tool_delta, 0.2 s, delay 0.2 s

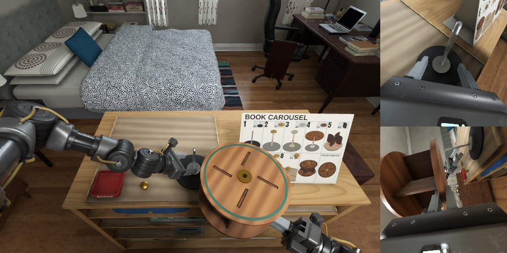R 205 540 176, -83 -1 56, -1 100 1, 12. L -7 640 401, 66 64 39, 51 0 -86, 73. Camera 735, 0 73 69, 100 0 0

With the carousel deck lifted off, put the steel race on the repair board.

R500498500503500500488 L489499535500500500500
